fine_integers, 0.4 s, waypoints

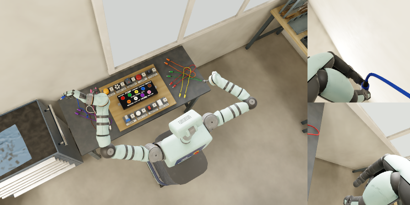R 358 -500 1061, -17 -19 -97, 77 -64 0, 11, tips 13 23 104, 13 55 105, 5 37 63. L 535 541 1486, 39 87 -29, -22 -22 -95, 1, tips 11 -30 104, 14 -49 106, 5 -38 53. Base. Camera -54 407 2694, 26 -22 -94, -47 -88 7
35804,-49994,106135,27326,12726,-3589,1065,1281,2286,10420,1261,5549,10535,519,3672,6285,53533,54059,148590,-18053,4962,-2106,53,1104,-3011,10411,1410,-4879,10614,512,-3768,5254,0,0,0

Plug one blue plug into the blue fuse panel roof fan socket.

35792,-49988,106141,27325,12725,-3576,1050,1272,2250,10425,1292,5576,10577,513,3674,6308,53524,54066,148595,-18055,4963,-2105,0,1673,-5214,9408,1771,-2484,9507,510,-3771,5248,-5,0,0
